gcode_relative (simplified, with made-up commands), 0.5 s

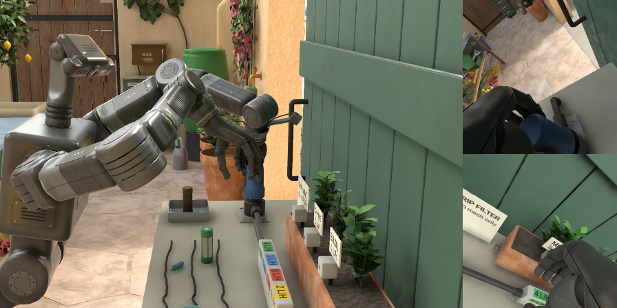R 484 -176 206, 8 -1 -100, 98 -17 8, 39, tips 15 20 125, 21 74 126, 4 74 125, -12 75 122, -27 77 109. L 557 112 122, 1 0 -100, 12 -99 0, 40, tips 16 -19 124, 21 -74 125, 4 -75 126, -13 -68 121, -27 -70 109. Base. Camera 369 -1432 548, 8 97 -23, 100 -8 0

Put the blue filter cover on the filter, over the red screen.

T1 G91 G1 X0.0 Y0.0 Z0.0 A0.0 B0.0 C0.0 S39.8
T2 G91 G1 X-0.9 Y0.4 Z0.3 A0.1 B0.1 C-36.4 S24.7
T2 M100 (thumb) 0.8 -5.0 -2.5
T2 M100 (index) -0.2 3.1 -1.1
T2 M100 (middle) -0.5 2.0 0.0
